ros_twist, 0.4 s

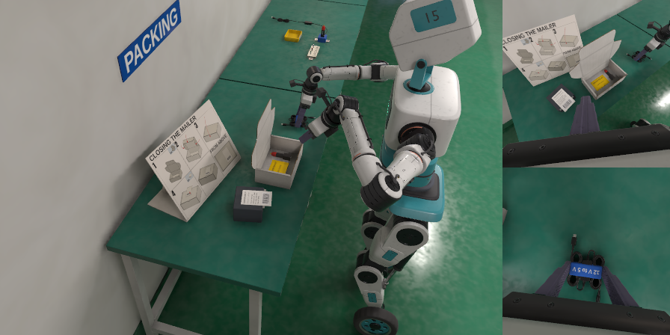R 521 -342 18, 20 3 -98, 13 -99 0, 75. L 412 193 342, 49 -29 -82, -49 -87 2, 0. Base. Camera 242 1422 1341, 21 -70 -68, -96 -28 0

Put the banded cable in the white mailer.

right_twist: {linear: {x: -0.025, y: 0.056, z: 0.119}, angular: {x: 0.00, y: -0.01, z: 0.05}}
right_gripper: {position: 0.065}
left_twist: {linear: {x: 0.113, y: -0.026, z: -0.016}, angular: {x: -0.53, y: 0.93, z: 0.88}}
left_gripper: {position: 0.032}
cmd_vel: {linear: {x: 0.000, y: 0.000}, angular: {z: 0.000}}
